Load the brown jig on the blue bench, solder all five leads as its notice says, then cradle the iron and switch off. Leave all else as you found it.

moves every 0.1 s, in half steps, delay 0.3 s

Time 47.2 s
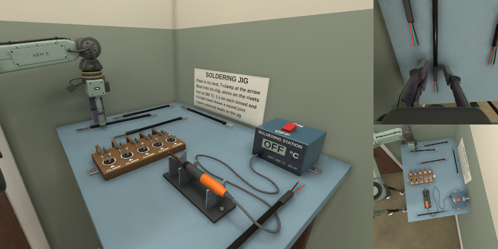C523 R419564415500600500557500418036e357516351

hold
hold
hold
R500490500
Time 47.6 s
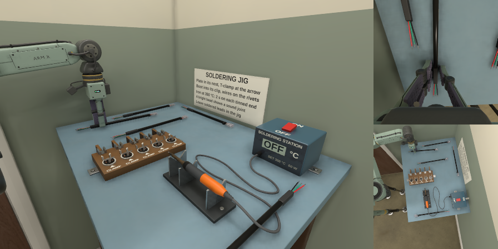C523 R419566415500600500557500418013e356517351

R500476500
R503456495500496500500e505472496
R507440483500490500500e504460489
R519440451500478500500e497458477
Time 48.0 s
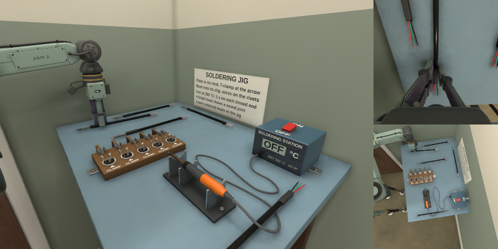C523 R419565415500600500557500418010e356516351

R530454420500468500500e489464468
R537462406500462500500e487462462
R538468404498462499500e492460463
R534474413498460499500e494470471
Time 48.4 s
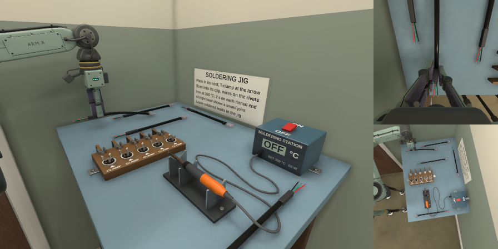C523 R421554410500600500564500423010e357509348

R527478430498460499500e494496487
R519484451497460498500e497498494
R515490467497462498500e500490493
R511492474498460499500e499504502
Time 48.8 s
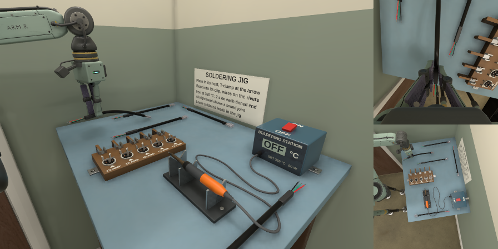C523 R428547391500600501583501444010e355501341

R511494474500460500500e499506502
R510494476500462500500e498502499
R511492474500462500500e500506504
R510492476500462500500e500500500
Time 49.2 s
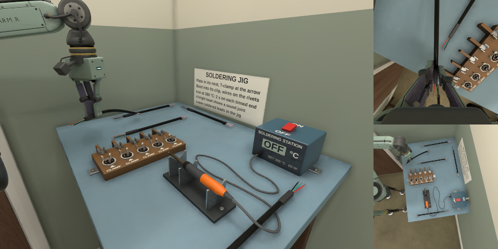C523 R432544382500600500596500471010e354501340

R510494476500462500500e501490494
R509494473500460500500e500500500
R511494474498460499500e499502502
R511498474498462499500e502500501
